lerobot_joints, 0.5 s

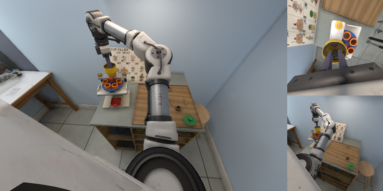R joints -15 112 -89 62 -71 101 118, 652 457 1085, 0 0 -100, -63 -77 0, 18. Torso joints 611. Base. Camera 242 33 1401, 61 28 -74, 41 -91 0
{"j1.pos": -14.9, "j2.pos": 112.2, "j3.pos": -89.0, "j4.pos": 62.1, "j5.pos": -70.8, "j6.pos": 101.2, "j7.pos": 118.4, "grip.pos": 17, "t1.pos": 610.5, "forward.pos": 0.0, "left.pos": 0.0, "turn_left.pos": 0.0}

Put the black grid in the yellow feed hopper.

{"j1.pos": -14.3, "j2.pos": 111.3, "j3.pos": -89.4, "j4.pos": 63.6, "j5.pos": -71.2, "j6.pos": 100.0, "j7.pos": 119.1, "grip.pos": 10, "t1.pos": 610.5, "forward.pos": 0.0, "left.pos": 0.0, "turn_left.pos": 0.0}
